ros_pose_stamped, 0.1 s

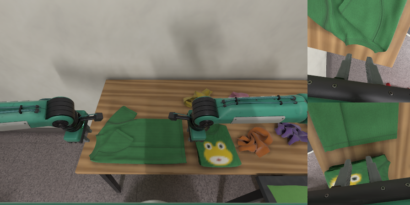R 441 -154 871, 16 0 -99, 99 0 16, 30. L 433 279 877, 17 0 -99, -99 0 -17, 30. Base. Head 0 49. Camera 133 1 1430, 66 0 -75, 0 -100 0
right_pose: {position: {x: 0.4410, y: -0.1545, z: 0.8713}, orientation: {x: 0.703, y: 0.706, z: 0.056, w: 0.060}}
right_gripper: {position: 0.0305}
left_pose: {position: {x: 0.4334, y: 0.2789, z: 0.8770}, orientation: {x: -0.705, y: 0.704, z: -0.057, w: 0.060}}
left_gripper: {position: 0.0302}
base: {forward: 0.0000, left: 0.0000, turn_left: 0.000}
head: {pan: 0.002, tilt: 0.849}

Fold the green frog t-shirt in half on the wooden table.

right_pose: {position: {x: 0.4890, y: -0.1585, z: 0.8871}, orientation: {x: 0.705, y: 0.708, z: 0.031, w: 0.035}}
left_pose: {position: {x: 0.4759, y: 0.2796, z: 0.8963}, orientation: {x: -0.707, y: 0.706, z: -0.033, w: 0.036}}
